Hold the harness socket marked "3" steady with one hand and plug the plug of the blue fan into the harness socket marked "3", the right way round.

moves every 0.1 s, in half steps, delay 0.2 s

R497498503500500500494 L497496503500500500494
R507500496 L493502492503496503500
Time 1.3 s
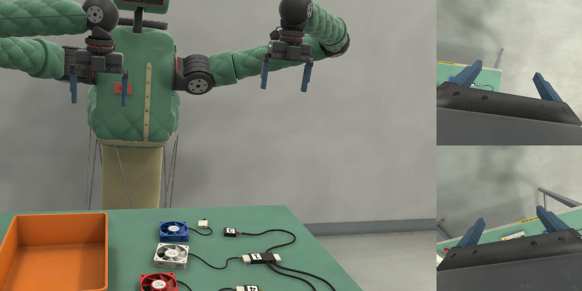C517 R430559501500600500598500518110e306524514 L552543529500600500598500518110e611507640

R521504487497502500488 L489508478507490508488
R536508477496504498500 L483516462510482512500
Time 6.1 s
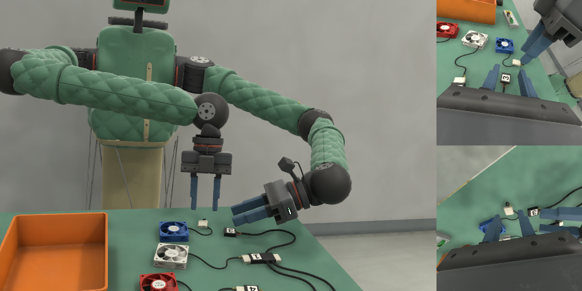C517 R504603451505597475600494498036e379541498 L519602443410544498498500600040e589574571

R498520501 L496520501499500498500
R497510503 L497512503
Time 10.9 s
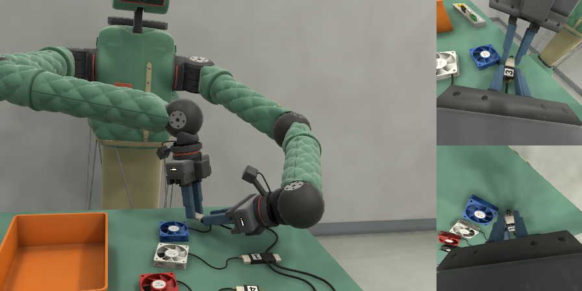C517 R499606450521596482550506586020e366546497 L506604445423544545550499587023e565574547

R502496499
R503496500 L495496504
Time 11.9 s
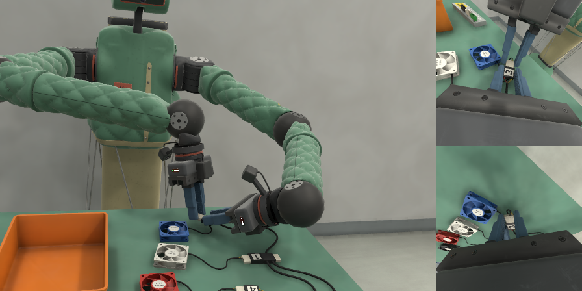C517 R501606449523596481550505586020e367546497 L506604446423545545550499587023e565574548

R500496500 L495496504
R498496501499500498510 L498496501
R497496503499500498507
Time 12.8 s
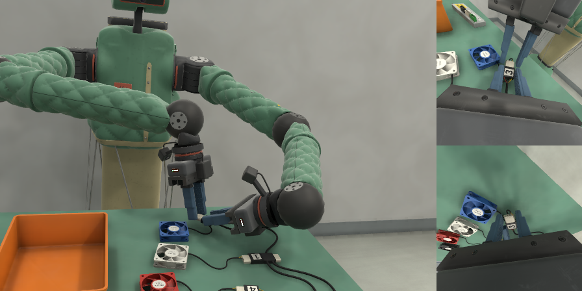C517 R501606449523595480550506586027e366546497 L506604446423544546551499586023e564574547

R484496511505500496500
R491496508504500499500
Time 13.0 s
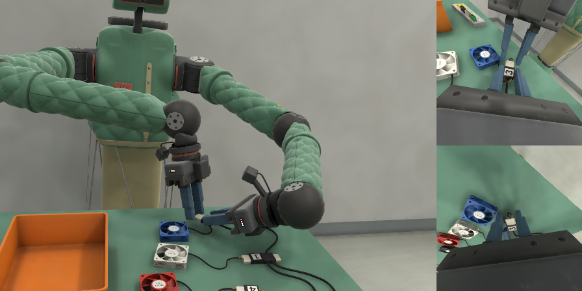C517 R499606450524596482550504586027e364547497 L506604446423544546551499586023e564574547

R495498504
hold
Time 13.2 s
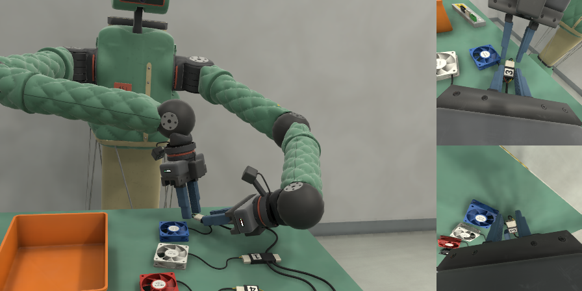C517 R497606451526595485550500586027e362548497 L506604445423544546551499586023e564574547

R498498501500500500487
hold
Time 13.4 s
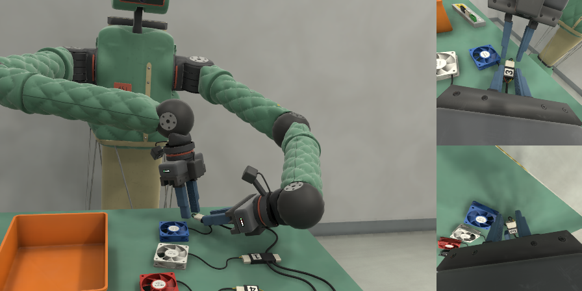C517 R497606451526596486550499586027e361548497 L506604446423544546551499586023e564574547

hold
R497496503
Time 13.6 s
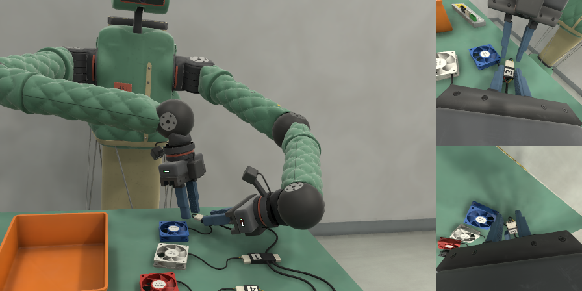C517 R497607451526596486550499586027e361548497 L506604445423544546551499586023e564574547

hold
hold
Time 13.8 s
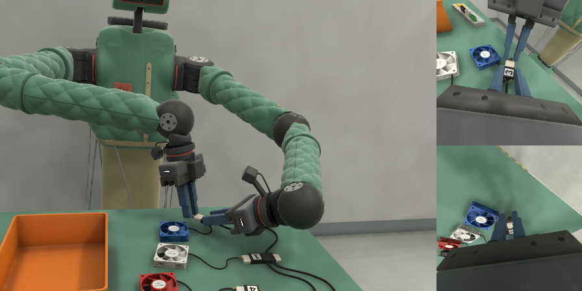C517 R497607451526596486550499586014e361548497 L506604445423544546551499586023e564574547

R500496500
R502496499
R502496499 L495496504
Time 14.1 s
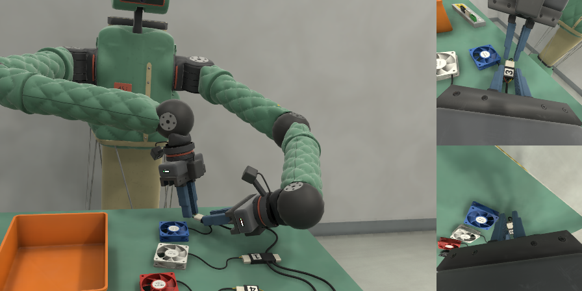C517 R497607451526596486550499586014e361548497 L506604445423544546551499586023e564574547

R502496499 L494496505
R503496497 L492496507
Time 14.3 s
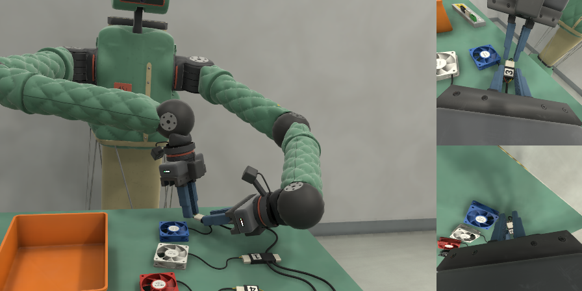C517 R497606451526596486550499586014e362548497 L506604445423544546551499586023e564574547

R503496497 L491496508
R505496496499502498500 L487496509e479502484
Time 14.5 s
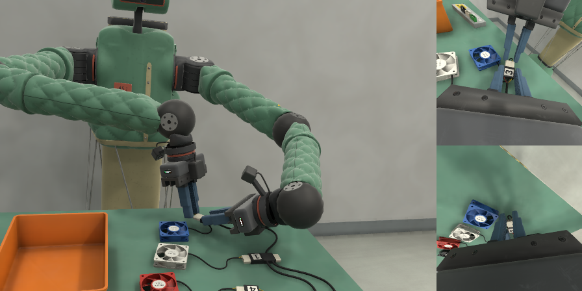C517 R497606451525596486550499587014e362548497 L506604446423544545550499586023e565574547

R506494495 L484498509
R509494495
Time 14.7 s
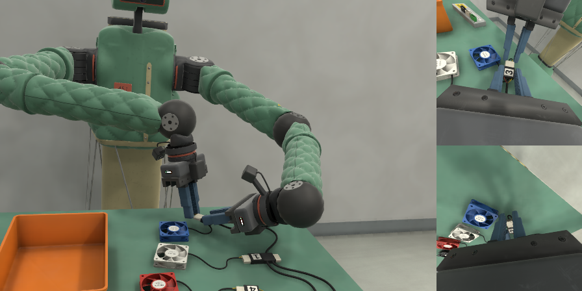C517 R498607451525596486550499587014e363548497 L506604446423544545550499587023e565574548

L484498511
R509496495
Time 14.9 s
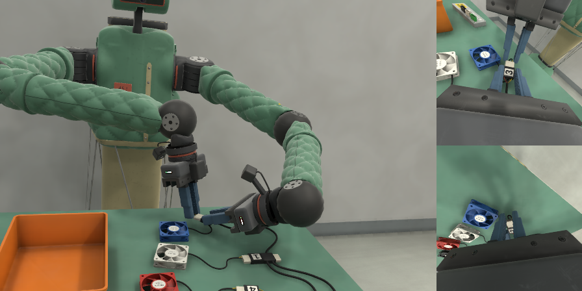C517 R498607451525596486551499586014e363548497 L506604446423545545550499587023e565573548

R508494493 L481498511
R508494493496494495500
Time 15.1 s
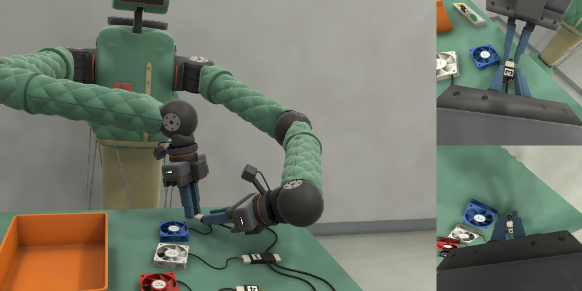C517 R498606451524596487551499586014e364548497 L506604446423545545550499587023e566573548

R509496492498490494500
R509496492498498494500
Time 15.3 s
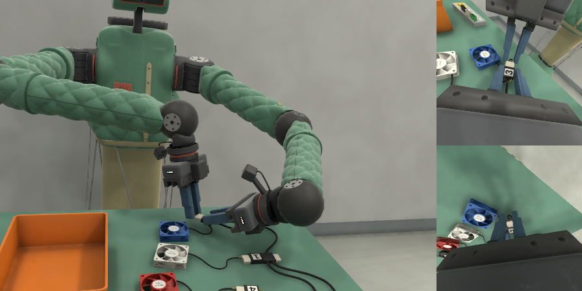C517 R498606451524596487551499586015e364548497 L506604446423545545550500587023e566573548

R509496495496510495500
R510494497496514495500
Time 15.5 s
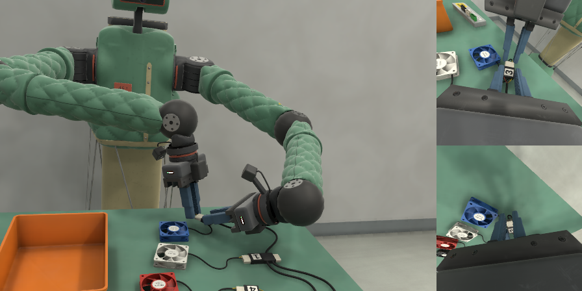C517 R498606450525596488548499588014e364549497 L506604446423545545550499587023e566573548

R510494497497512497500
R509496495497504497500
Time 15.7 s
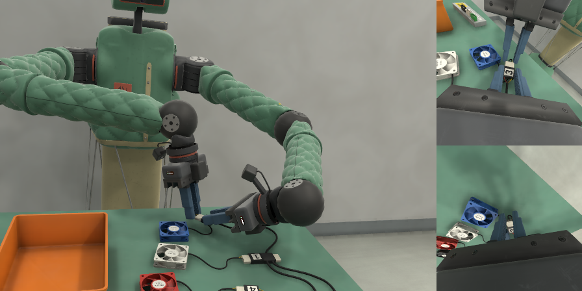C517 R498606450525596487550499587015e364548497 L506604446423545545550499587023e566573548

R508496493496494495500
R506496492496488495500
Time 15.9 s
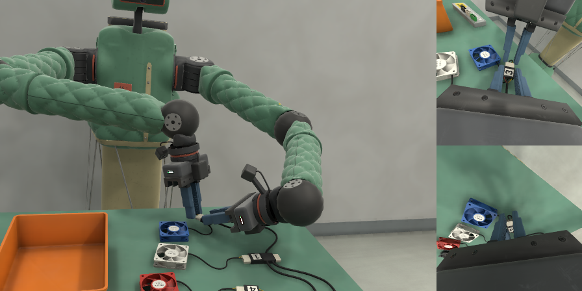C517 R499606450524596486553499585015e365548497 L506604446423545545550500587023e566573548

R508496493496488495500
R509496495496500495500
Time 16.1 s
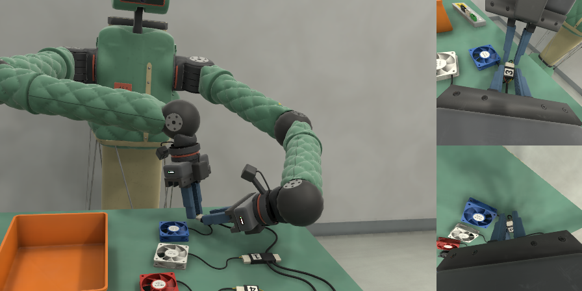C517 R499606450524596487551499586014e365548497 L506604446423545545550500587023e566573548

R510496497496512495500
hold
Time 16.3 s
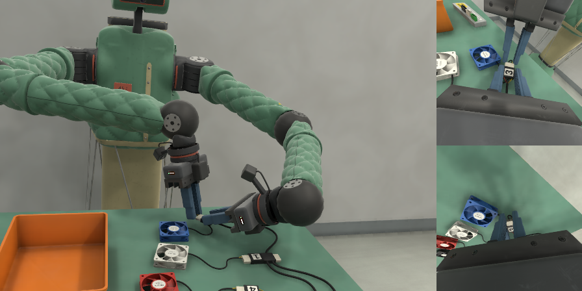C517 R499606450525596488547499588014e365549497 L506604446423545544549499587023e566573548

R508496493497500497500
R508496493
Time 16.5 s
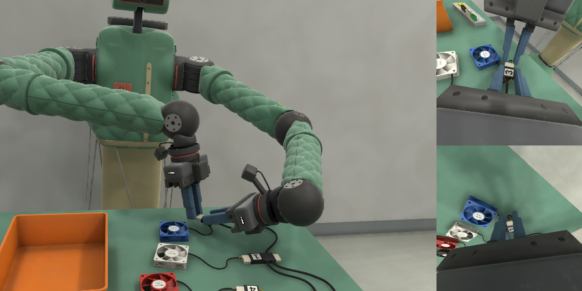C517 R499606450525596487549499587015e365548497 L506604446423545544550499587023e566573548

hold
hold
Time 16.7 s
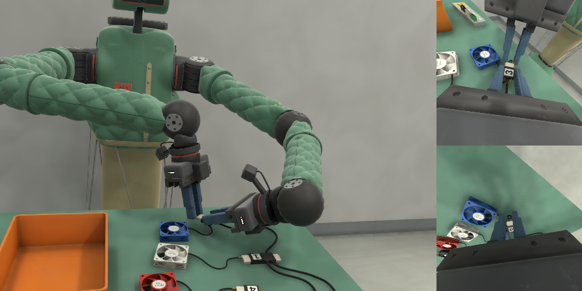C517 R499606450524596487551499586015e365548497 L506604446423545545550500587023e566573548

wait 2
R503496497 L488498508
R496496501 L494498502
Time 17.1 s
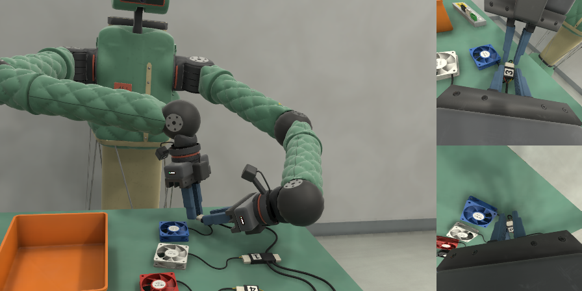C517 R499606450524596487550499586015e366548497 L506604446423545544550500587023e566573548

R484496509 L498498501
R472494516499500496528 L501498502
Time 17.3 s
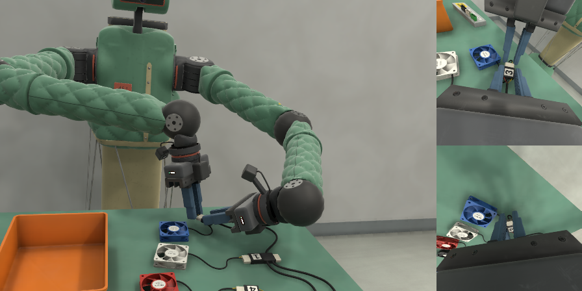C517 R499606450524596487550499586014e365548497 L506604446423545545550500587023e565573548

R463484521 L501504502
R460472524 L498510501
